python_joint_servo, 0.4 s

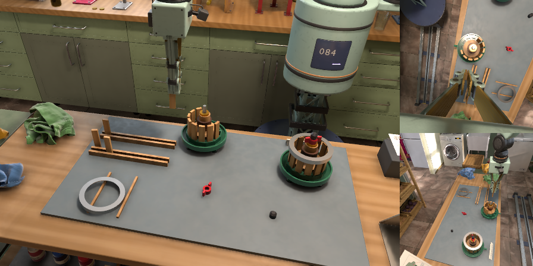R joints 43 42 111 0 25 44, 560 -498 198, 2 -2 -100, 100 6 2, 6. Torso joints 149. Camera 1368 -293 687, -77 -12 -62, -17 99 1
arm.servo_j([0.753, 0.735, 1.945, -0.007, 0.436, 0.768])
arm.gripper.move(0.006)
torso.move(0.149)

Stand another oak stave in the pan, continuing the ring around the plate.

arm.servo_j([0.699, 0.669, 2.098, 0.000, 0.374, 0.841])
arm.gripper.move(0.000)
